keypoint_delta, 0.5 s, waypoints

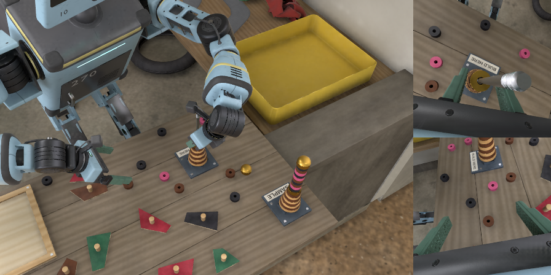R -237 915 636, 59 71 38, 54 0 -84, 110. L -16 914 730, -36 84 40, 73 -2 69, 48. Base. Camera 1033, 1 78 63, 100 -1 0

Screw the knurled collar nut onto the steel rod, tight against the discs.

R500501500 L516501562396503390529501352 B500500500
